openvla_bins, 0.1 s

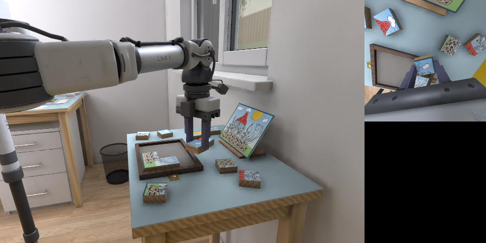R 40 53 566, 2 96 28, 71 18 -68, 44. Base. Camera 1013, -2 -96 -28

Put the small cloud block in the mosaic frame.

122 131 125 129 154 136 78 128 128 128
